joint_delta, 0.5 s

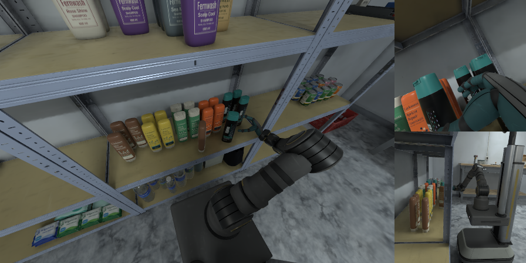R joints 90 42 23 107 80 83 -75, 379 -260 148, 54 83 -15, 82 -47 31, 66, tips 13 0 105, 18 79 106, 4 79 106. Torso joints 174. Base. Camera 12 129 640, 61 -24 -75, -37 -93 0

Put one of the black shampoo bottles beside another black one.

R470236499559440371462501t500500500i500500500m500500500 B500500500
